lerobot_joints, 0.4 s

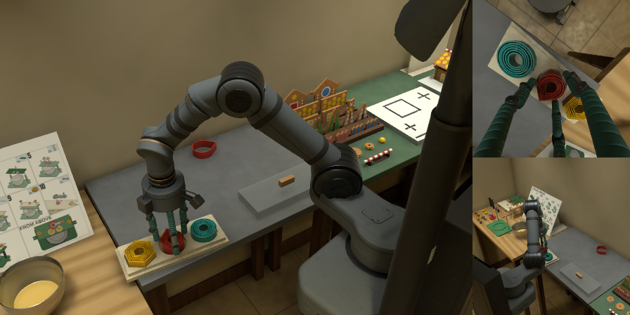R joints 9 -51 39 98 -14 51 -37, 509 234 42, 0 -1 -100, -91 41 0, 70. Torso joints 723. Base. Camera -233 677 944, 59 -53 -61, -68 -73 -2
{"j1.pos": 9.2, "j2.pos": -50.7, "j3.pos": 38.8, "j4.pos": 97.7, "j5.pos": -13.7, "j6.pos": 51.1, "j7.pos": -37.4, "grip.pos": 54, "t1.pos": 722.9, "forward.pos": 0.0, "left.pos": 0.0, "turn_left.pos": 0.0}

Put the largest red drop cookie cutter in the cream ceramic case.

{"j1.pos": 9.2, "j2.pos": -48.7, "j3.pos": 36.1, "j4.pos": 96.1, "j5.pos": -15.2, "j6.pos": 56.1, "j7.pos": -40.5, "grip.pos": 51, "t1.pos": 722.9, "forward.pos": 0.0, "left.pos": -0.2, "turn_left.pos": 0.0}
